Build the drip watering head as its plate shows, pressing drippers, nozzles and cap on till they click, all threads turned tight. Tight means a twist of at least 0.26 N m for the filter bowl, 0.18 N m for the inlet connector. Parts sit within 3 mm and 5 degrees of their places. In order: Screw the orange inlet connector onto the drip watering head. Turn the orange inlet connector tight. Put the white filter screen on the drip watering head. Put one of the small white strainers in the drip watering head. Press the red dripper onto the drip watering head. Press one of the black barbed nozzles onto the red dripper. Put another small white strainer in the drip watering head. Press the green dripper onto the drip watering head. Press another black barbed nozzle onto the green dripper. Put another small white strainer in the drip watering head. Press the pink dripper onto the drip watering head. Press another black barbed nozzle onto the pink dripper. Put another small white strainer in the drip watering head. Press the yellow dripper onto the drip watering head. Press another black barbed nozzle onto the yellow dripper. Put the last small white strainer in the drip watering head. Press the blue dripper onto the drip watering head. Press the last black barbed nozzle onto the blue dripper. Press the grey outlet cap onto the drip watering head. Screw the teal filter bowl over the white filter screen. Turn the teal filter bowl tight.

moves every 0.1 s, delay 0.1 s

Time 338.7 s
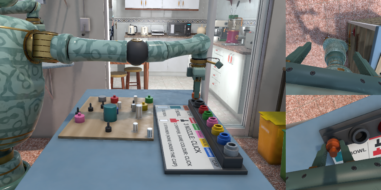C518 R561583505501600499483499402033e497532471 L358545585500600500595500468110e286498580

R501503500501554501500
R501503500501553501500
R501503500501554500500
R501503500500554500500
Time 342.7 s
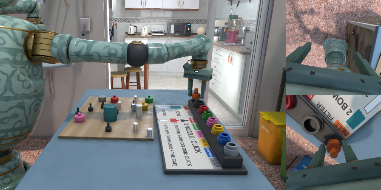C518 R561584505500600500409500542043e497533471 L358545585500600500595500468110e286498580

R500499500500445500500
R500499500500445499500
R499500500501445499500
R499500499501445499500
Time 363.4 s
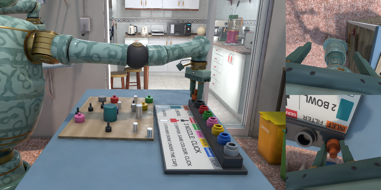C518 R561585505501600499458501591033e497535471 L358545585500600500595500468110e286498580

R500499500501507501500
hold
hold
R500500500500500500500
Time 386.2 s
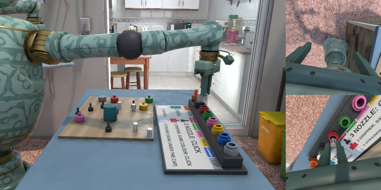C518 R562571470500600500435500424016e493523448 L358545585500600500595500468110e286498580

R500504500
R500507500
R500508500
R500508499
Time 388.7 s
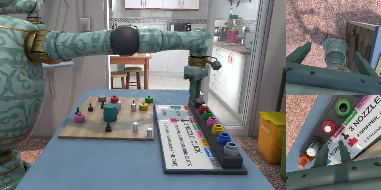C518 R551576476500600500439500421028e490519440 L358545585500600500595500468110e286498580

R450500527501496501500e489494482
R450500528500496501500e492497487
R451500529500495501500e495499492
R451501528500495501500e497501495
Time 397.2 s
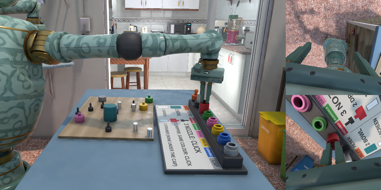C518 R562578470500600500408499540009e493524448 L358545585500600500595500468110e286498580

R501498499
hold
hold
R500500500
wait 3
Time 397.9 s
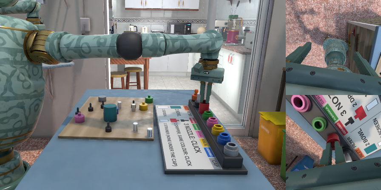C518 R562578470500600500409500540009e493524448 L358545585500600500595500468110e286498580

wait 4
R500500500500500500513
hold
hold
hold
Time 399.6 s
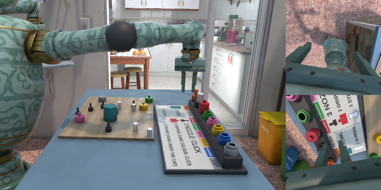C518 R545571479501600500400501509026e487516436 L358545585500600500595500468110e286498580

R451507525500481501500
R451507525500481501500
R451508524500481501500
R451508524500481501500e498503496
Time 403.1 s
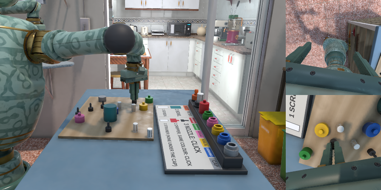C518 R495586504500600500417500444007e486517433 L358545585500600500595500468110e286498580

R533471482499518500500
R539477479499518500500
R542482478500518500500
R544486477500518500500
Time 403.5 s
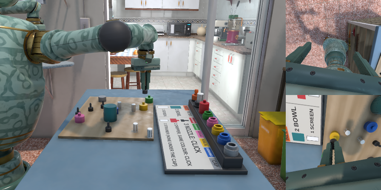C518 R508573497500600500405500468007e483515430 L358545585500600500595500468110e286498580

R545488476500518499500
R545490477500518499500e503500505
R545490477500518499500e506502508
R545490477499517499500e508502512
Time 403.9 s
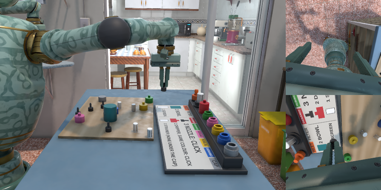C518 R527568488499600501400499494007e483513430 L358545585500600500595500468110e286498580

R545491477499518499500e509501515
R545493477500518500500e512504520
R545494477500518500500e514508524
R541498479499518499500
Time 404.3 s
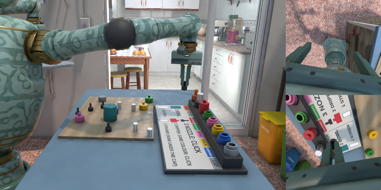C518 R546564478499600501402499520007e487514437 L358545585500600500595500468110e286498580

R533502483499517499500
R523508488499514499500
R514511492499510499500
R507508496499506499500
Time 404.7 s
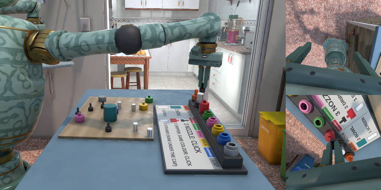C518 R560564471499600501410499543007e492519447 L358545585500600500595500468110e286498580

hold
R500500500500500500500
hold
hold
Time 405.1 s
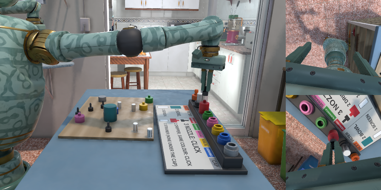C518 R562566470500600500412500548007e493521449 L358545585500600500595500468110e286498580

R500504500
R500508500
R500509500
R500509500
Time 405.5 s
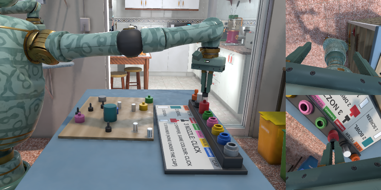C518 R562568470500600500412500547007e493521449 L358545585500600500595500468110e286498580

R500510500
R500512500
R500513500
R500516500
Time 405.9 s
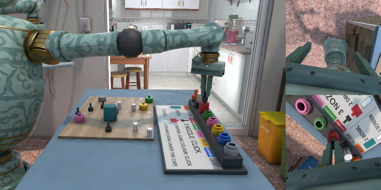C518 R562572470500600500412500548007e493522448 L358545585500600500595500468110e286498580

R500519500
R501521501
R501520501
R501517501
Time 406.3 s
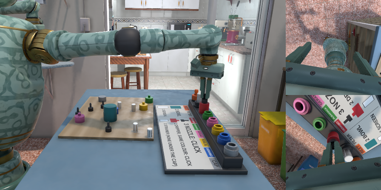C518 R562574470502600501412501548007e493521447 L357545585500600500595500468110e286498580

R501513501
R501509501
R501508500
hold
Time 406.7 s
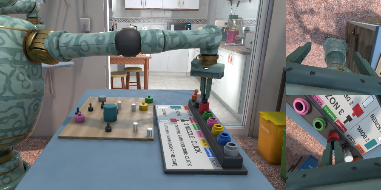C518 R562574470501600500412501548007e493521447 L358545585500600500595500468110e286498580

hold
R501503500
R501499500
R501498500
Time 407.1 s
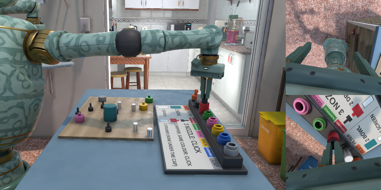C518 R562574470501600500412500548007e493522448 L358545585500600500595500468110e286498580

hold
hold
hold
R500500500500500500500
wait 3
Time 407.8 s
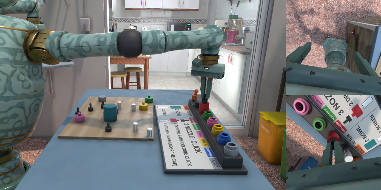C518 R562574470499600500412500547007e493522448 L358545585500600500595500468110e286498580

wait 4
R500500500500500500513
hold
hold
R499493500500498499500
R499484500500495499500
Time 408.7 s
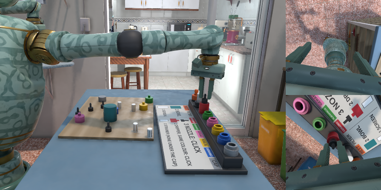C518 R562574470499600500412499547020e493522449 L358545585500600500595500468110e286498580

R493478505500491500500
R485477512500488500500
R476480519500486500500
R469486523500485500500
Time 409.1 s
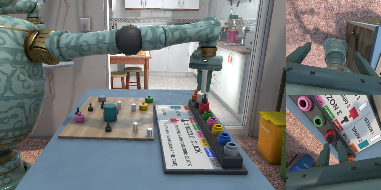C518 R559566472500600500407500537020e492518446 L358545585500600500595500468110e286498580

R465492526500484500500
R464496528501485500500
R466499527501485501500
R470501523500485501500e497501494
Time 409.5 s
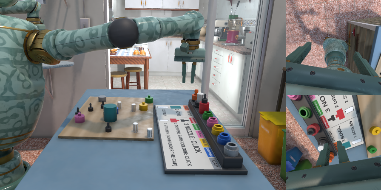C518 R545562483501600500401501515020e488513439 L358545585500600500595500468110e286498580

R477503518500486501500
R484506512501490501500
R491506507501494501500
hold
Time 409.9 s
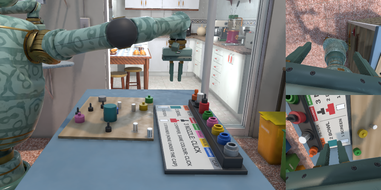C518 R535564491500600500400500496020e487513437 L358545585500600500595500468110e286498580

R499500500500499500500
hold
hold
B496499500
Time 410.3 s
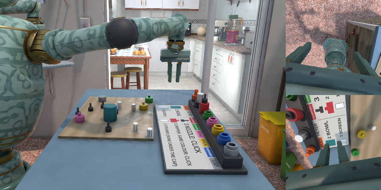C518 R534564492500600500400500493020e487514437 L358545585500600500595500468110e286498580

B487495500
B474490500
B464487500
B457485500
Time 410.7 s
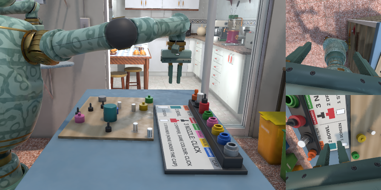C518 R535564484500600500400500493020e487514431 L358545578500600499595500468110e287498574

B456484500
B460485500
B468488500
B478492500
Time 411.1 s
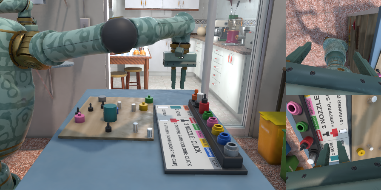C518 R535564465500600500400500493020e488514412 L359545558500600500595500468110e287498555

hold
hold
hold
hold
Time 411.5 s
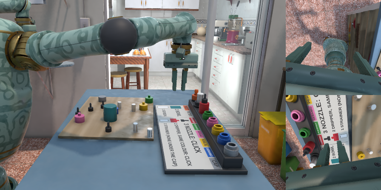C518 R535564461500600500400500493020e488514406 L359545555500600500595500468110e287498549

R500499498
hold
hold
hold
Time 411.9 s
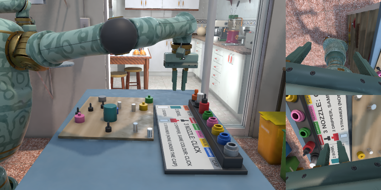C518 R536564461500600500400500493020e488514407 L359545554500600500595500468110e287498549

hold
R498500500
R492502505500498500500
R485505511500495500511
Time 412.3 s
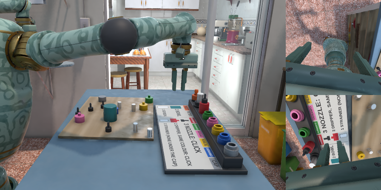C518 R535565461500600500400500493020e488514407 L359545554500600500595500468110e287498549

R477507517500492500500
R471510522500490500500
R466512526500490500500
R463513529500489500500
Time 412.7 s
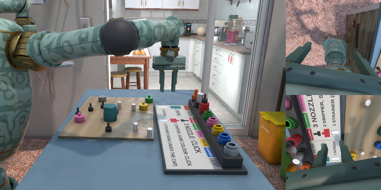C518 R525568469500600500402500481031e488514407 L359545554500600500595500468110e287498549

R461513530500489500500
R461514530501489501500
R462515529501490501500
R463517528500490500500
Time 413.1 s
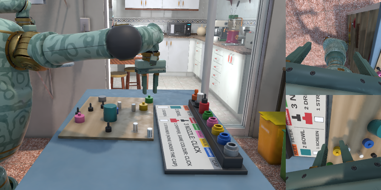C518 R508574482500600500406500465031e491518411 L359545554500600500595500468110e287498549

R468518524500489500500
R474518519500489501500
R483517512501491501500
R491514507501494500500
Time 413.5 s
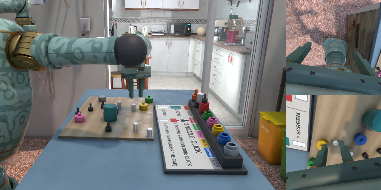C518 R496582492500600500413499451031e495524419 L359545554500600500595500468110e287498549

R496508503500497500500
hold
hold
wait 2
R500507500
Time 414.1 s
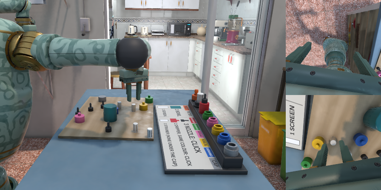C518 R494585493500600500415500448031e495526421 L359545554500600500595500468110e287498549

R499514501500500500495
R499514501
R500510500
R500505499
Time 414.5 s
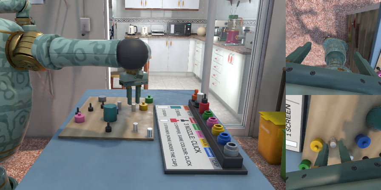C518 R494590493500600500415499448026e496527422 L359545554500600500595500468110e287498549

hold
hold
R500499500500500500487
hold
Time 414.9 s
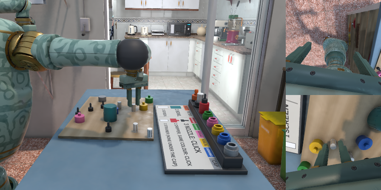C518 R494591493500600500415499448026e496527422 L359545554500600500595500468110e287498549

hold
hold
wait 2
R500490499500503500500
R503481498500506500500
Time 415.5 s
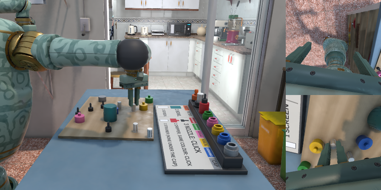C518 R494591493499600500414499448016e496527422 L359545554500600500595500468110e287498549

R510474494500510500500
R519472489500513500500
R529473483500514500500
R536478478500514500500e494491485
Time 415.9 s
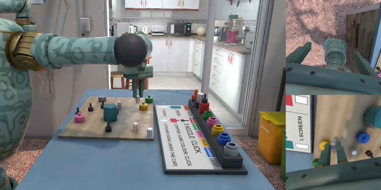C518 R500580490500600500407500462016e495524419 L359545554500600500595500468110e287498549

R540483476500515500500
R542487476500515500500
R543490475500514500500
R543491475500514499500
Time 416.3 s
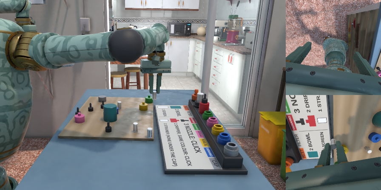C518 R517573480499600500401499483016e492520413 L359545554500600500595500468110e287498549

R543492475500514499500
R543492475500514499500
R543492475499514499500
R543493475499515499500
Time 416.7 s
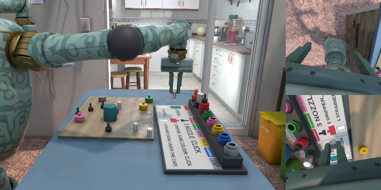C518 R536569470500600501400500504016e492518412 L359545554500600500595500468110e287498549

R543494476500515500500
R543496476500514500500
R539500478499514499500
R532504482499514499500
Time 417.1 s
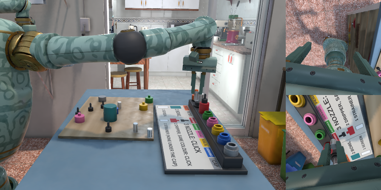C518 R554567459499600501403499525016e494521418 L359545554500600500595500468110e287498549

R521509488500512500500
R512511493500508500500
R506507497499504499500
hold
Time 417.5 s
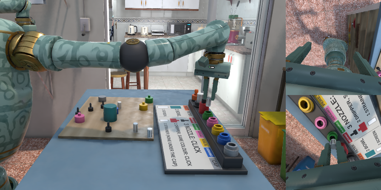C518 R562570455499600501408499539016e497528426 L359545554500600500595500468110e287498549

hold
R500500500
hold
R500504500
R500507500
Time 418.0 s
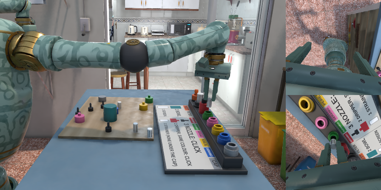C518 R562571455500600500408500540016e497529427 L359545554500600500595500468110e287498549

R500509499
R499509500
R499509500
R500510500
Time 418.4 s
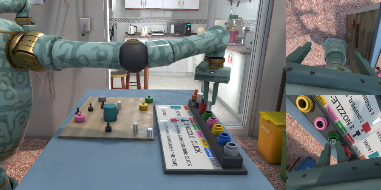C518 R562575455500600500408500540016e497529426 L359545554500600500595500468110e287498549

R500512499
R500514500
R500511499
R499507499
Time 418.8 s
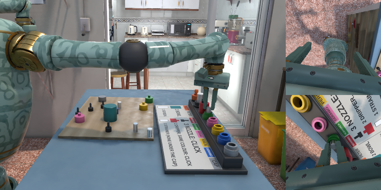C518 R562580455500600500408500540016e496528425 L359545554500600500595500468110e287498549

R500503500
R500501500
hold
hold
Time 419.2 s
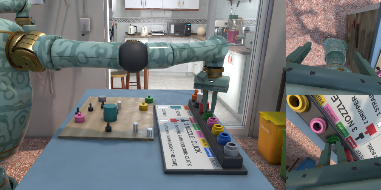C518 R562582455500600500408500540015e496529425 L359545554500600500595500468110e287498549

R500500500500500500512
hold
hold
hold
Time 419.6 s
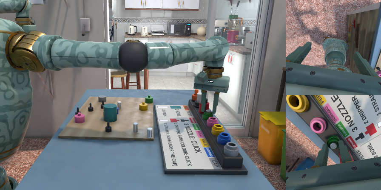C518 R562582455500600500408500540027e496529425 L359545554500600500595500468110e287498549

R499497500
R497490501500498500500
R493482503500494500500
R481480510500490499500e496482483
R469483517500488499500e492476477
